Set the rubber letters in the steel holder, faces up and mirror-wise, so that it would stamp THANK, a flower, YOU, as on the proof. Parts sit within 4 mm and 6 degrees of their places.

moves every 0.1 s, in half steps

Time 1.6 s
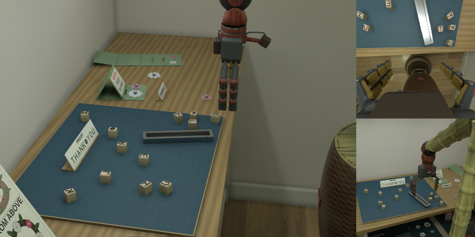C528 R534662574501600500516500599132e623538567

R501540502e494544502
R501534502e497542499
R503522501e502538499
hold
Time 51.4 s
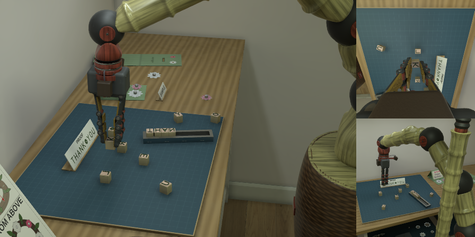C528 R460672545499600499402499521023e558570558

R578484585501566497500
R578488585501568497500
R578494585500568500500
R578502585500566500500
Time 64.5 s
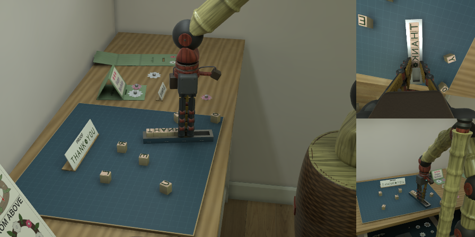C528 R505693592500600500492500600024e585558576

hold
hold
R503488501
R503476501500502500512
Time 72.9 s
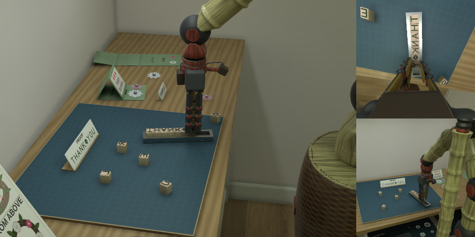C528 R510690592500600500492500600023e591556575

R501508502
R502510503
R502510503
R502508503
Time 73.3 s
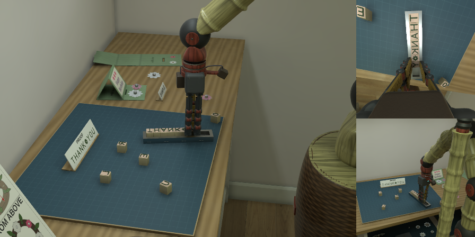C528 R510693592500600500492500600023e589557576

R502508503
R501496502
hold
hold
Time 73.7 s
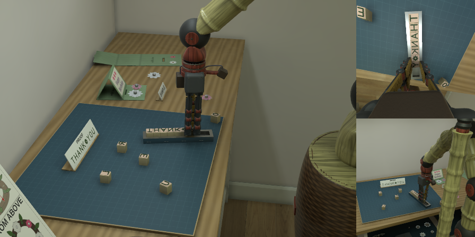C528 R510692592500600500492500600023e589557576

R504498502
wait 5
R502496503500500500510
R502496503500500500509
hold
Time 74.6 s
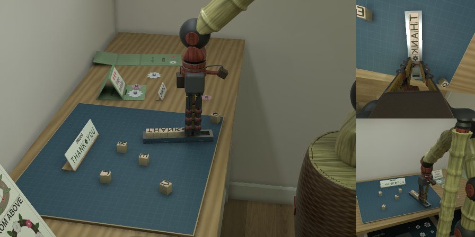C528 R510692592500600500492500600023e589557576

hold
hold
hold
hold
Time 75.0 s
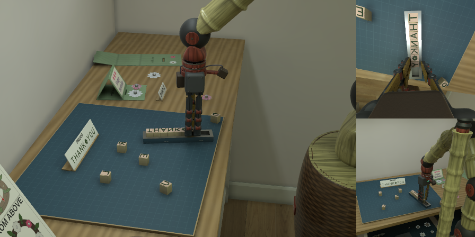C528 R510692593500600500492500600032e589557576

hold
R503492501
R503480501500502500500
R507472507498516501512
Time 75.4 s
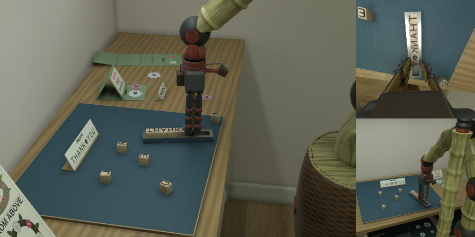C528 R510690592500600500494500600032e590556576

R515472519498542501500
R523478531500570500500
R528484539500592500500
R532486546500606500500
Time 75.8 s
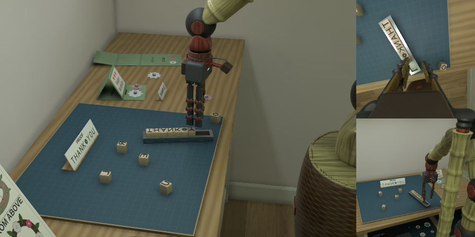C528 R515687599500600500545500590041e595554576

R534488547500610500500
R535490546500612500500
R535492546500612500500
R535494546500610500500
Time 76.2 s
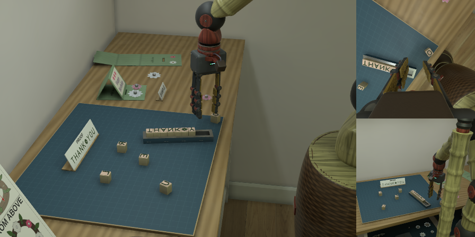C528 R521685608500600500595500531044e599553578

R534496545500610500500
R532498541500604500500
R527498537500590500500
R521502529500570500500
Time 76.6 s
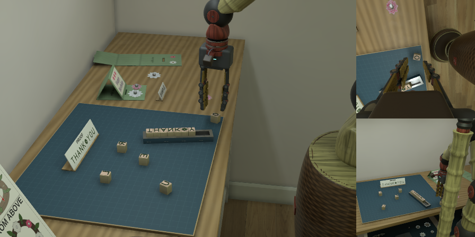C528 R527685616500600500593500464044e602553580

R515504519500546500500
R509504511500526500500
hold
hold
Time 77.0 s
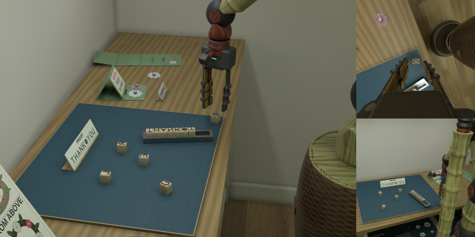C528 R528686618500600500586500448044e602553581

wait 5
R502498499
hold
hold
R502496499
hold
R502498499500500500492
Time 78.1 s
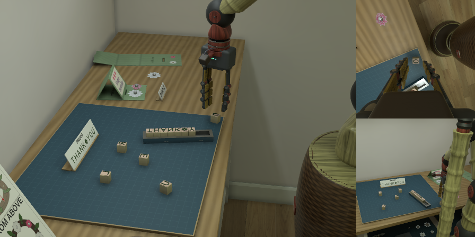C528 R528686618500600500586500449044e602553581

R503506498
R503516498
R504528499
R503534501
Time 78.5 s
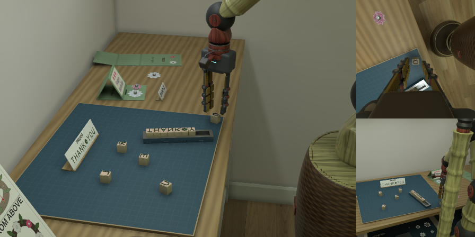C528 R529690618500600500586500449037e600554582

R503526501
R502514499
hold
hold
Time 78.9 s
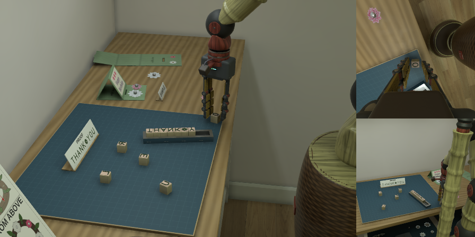C528 R529694618500600500586500449036e598555583

hold
R501498502500500500484
hold
hold
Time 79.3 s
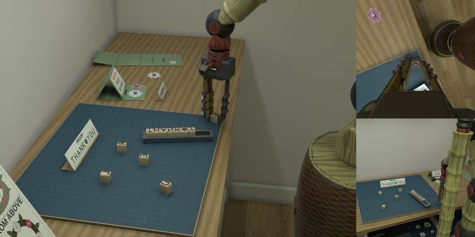C528 R529694618500600500586500449036e598555583

R502496499
hold
hold
hold
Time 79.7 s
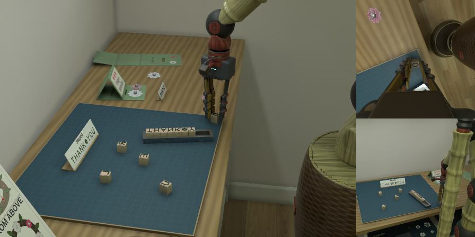C528 R529694618500600500586500449024e598555583

hold
R503498501501500502495
hold
hold
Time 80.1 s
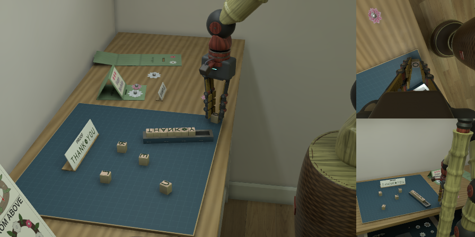C528 R529694618500600500586500449023e598555583

R502498499
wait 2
R501488497500494500500
R498478494500486500500
R495474484500464500500
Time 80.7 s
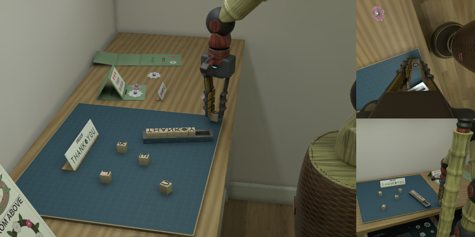C528 R528692617500600500589500455023e599555582

R491476475500440500500
R484480465499416498500
R480480458500400500500
R480484456500392500500
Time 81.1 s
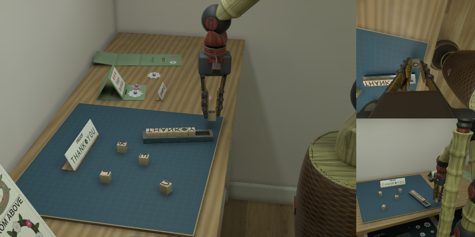C528 R524688610500600500599500515023e600554579

R482484454500392500500
R480488456500392500500
R479490457500390500500
R480494458500390500500
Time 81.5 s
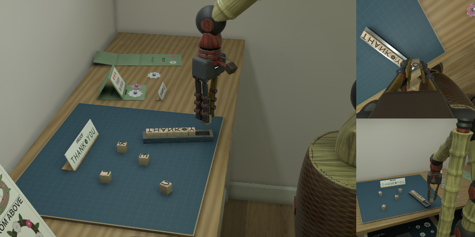C528 R520686601500600501560499580023e600553577

R481496457500394500500
R485500462500406500500
R486504468500422500500
R491508479498446501500
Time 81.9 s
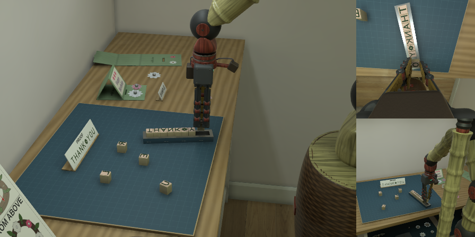C528 R517687593500600501502499600023e598554575

R497510488498468501500
R499506496500486500500
R502502499500496500500
hold
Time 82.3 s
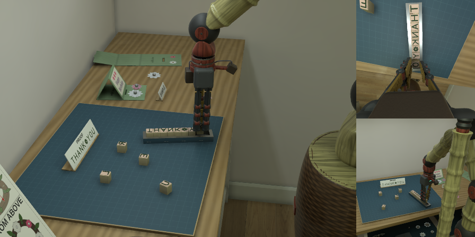C528 R516689592500600500492500600023e596554575

hold
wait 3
R502496503
hold
hold
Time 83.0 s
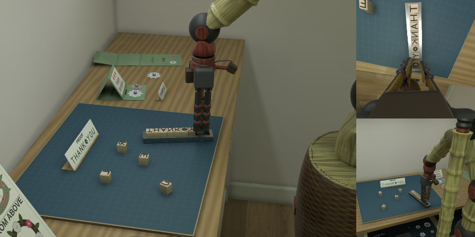C528 R516689592500600500493500600023e596554575

R503498501
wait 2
R500500500
R498506501
R498508501
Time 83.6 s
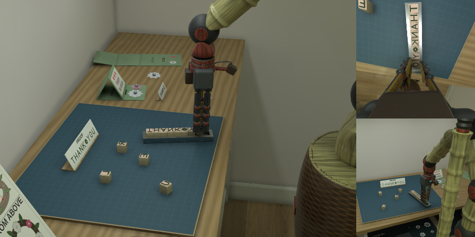C528 R516690592500600500493500600023e595555575

R498510501
R499508503
R502508503
R502508503
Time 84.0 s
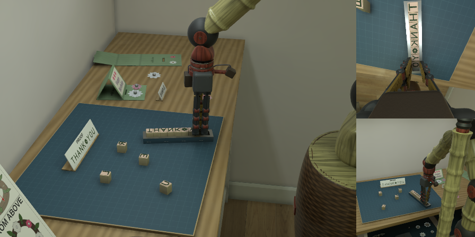C528 R515692593500600500493500600023e594555575

R501508502
R501508502
R501498502
hold
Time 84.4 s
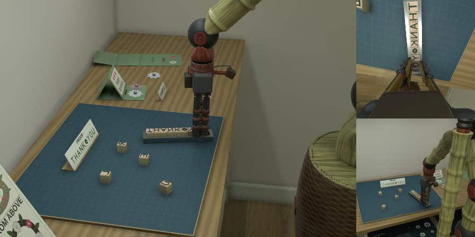C528 R515693593500600500493500600023e593556576

hold
hold
hold
hold
hold
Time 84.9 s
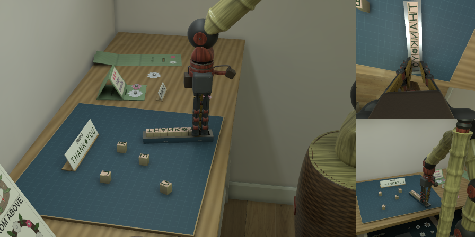C528 R515693593500600500493500600023e593556576

R501496502500500500510
R501496502500500500509
hold
hold
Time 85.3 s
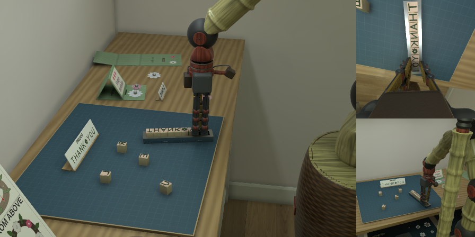C528 R515693593500600500493500600029e593556576

hold
R503498501
R503492501
R503480501
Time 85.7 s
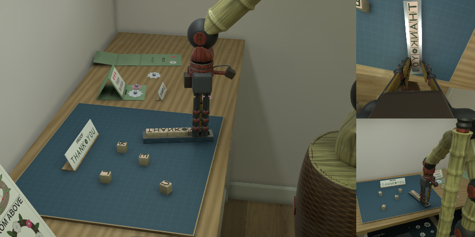C528 R515692593500600500493500600032e593556575

R498468489500512500512
R490466466500534500500
R481470438500558500500
R474478417498580501500
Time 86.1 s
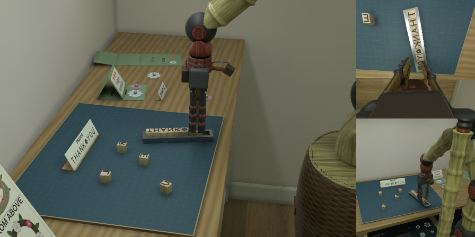C528 R513687586500600501515499599032e595554573

R469484406498592501500
R468488401497598499500
R466490401497598499500
R468494401497598502500
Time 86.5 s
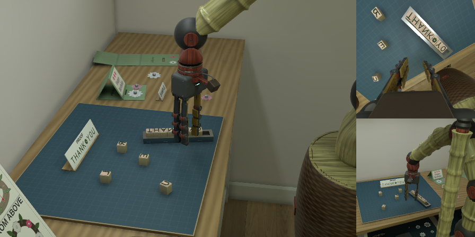C528 R506684566501600501573499569044e591555567

R468496401497598502500
R468496401497598502500
R467498402498598501500
R468500404498598501500
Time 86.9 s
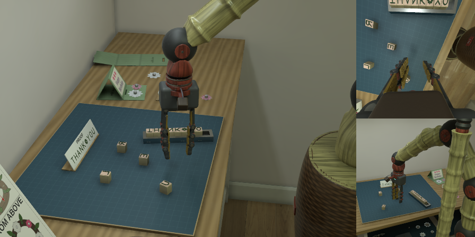C528 R499684546500600501600500506044e585557560

R471502409497592502500
R476504420497580502500
R482506440496562501500
R489504462496542501500
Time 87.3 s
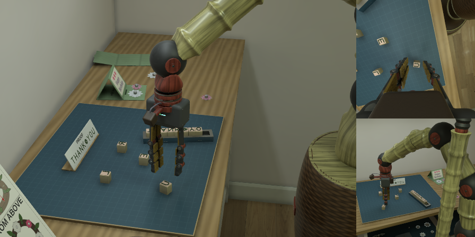C528 R494686529501600501588500452044e579561554

R494502480498524501500
hold
hold
R502498503498500501500
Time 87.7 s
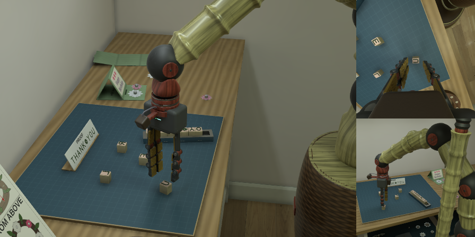C528 R492686526500600501582500443044e578561553

hold
hold
R503496501
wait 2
R504506502500500500492
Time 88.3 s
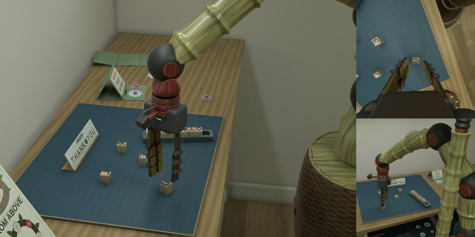C528 R493686526500600500582500443044e578561553

R504518502
R503530501
R501532502
R503524501
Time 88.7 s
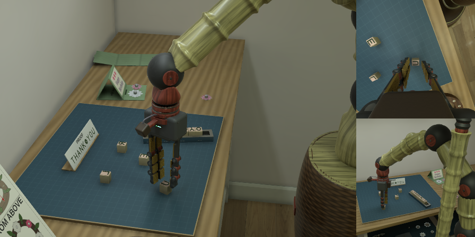C528 R493692526500600500582500442036e575563552

R504512502
hold
hold
R501496502
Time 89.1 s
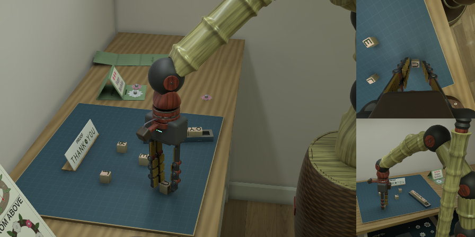C528 R493694526500600500582500443036e575564552

R501496502500500500484
hold
hold
hold
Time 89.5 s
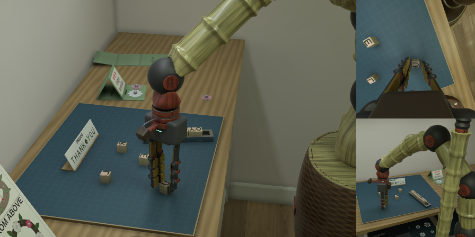C528 R493694526500600500582500443030e575564552

hold
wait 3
R503498501500500500495
hold
hold
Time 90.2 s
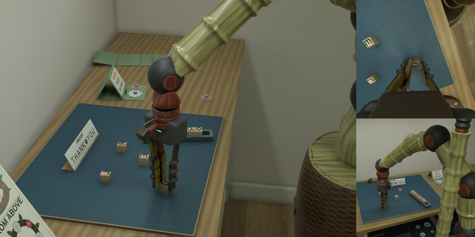C528 R493694526500600500582500442023e574564552

hold
hold
hold
R502486503498498501500
R506472508498494501500
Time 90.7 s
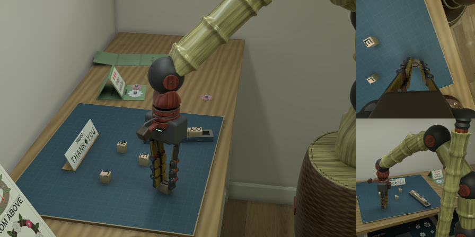C528 R493693527500600500582500443023e575564552

R512458526500478500500
R520454544500458500500
R530454567500438500500
R537460581502424499500
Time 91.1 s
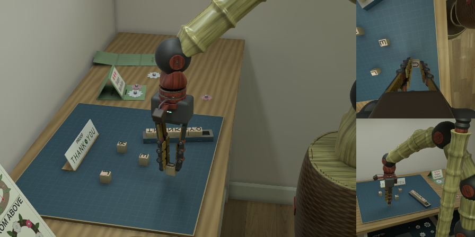C528 R497685537500600499596500473023e582559556

R539466589502416499500
R541472591502412499500
R541478591503410501500
R542480592503410501500
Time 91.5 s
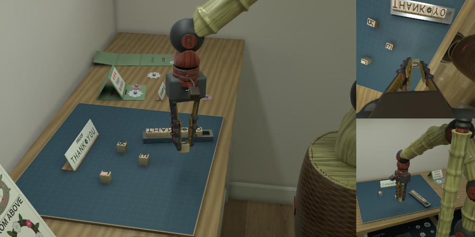C528 R505680555500600499594501535023e592554564

R540484593503412501500
R540488593502412499500
R540496593503410498500
R542500592504410499500
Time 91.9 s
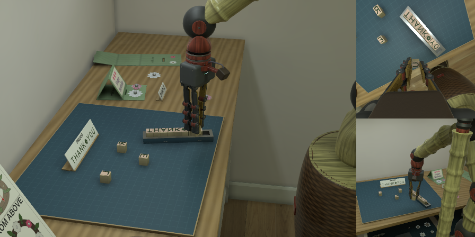C528 R513678573500600499556501583023e600552569

R542508592503410501500
R539518589503414501500
R533532576503428498500
R527540559504444499500
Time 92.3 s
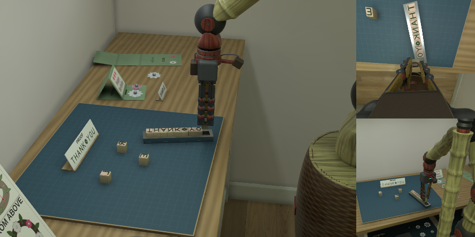C528 R520683590500600499504501600023e603552573

R516538535503466501500
R508530516501484502500
R505516504
hold
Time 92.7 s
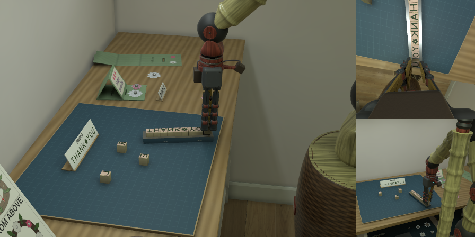C528 R522689593500600500492500600023e600553574

R501496502500500500500
R501496502
hold
hold
R500498500
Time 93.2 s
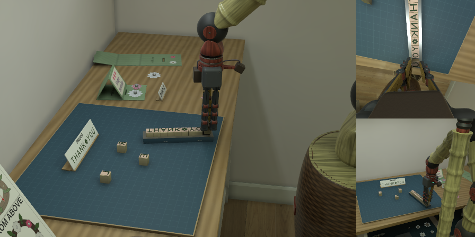C528 R522689593500600500492500600023e600553574

R497502499
R494506499
R496508501
R498508501
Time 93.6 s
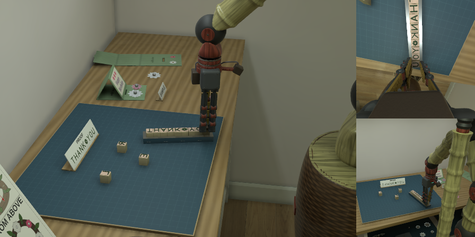C528 R520690593500600500492500600023e598554575

R502508503
R504508502
R504508502
R503510501
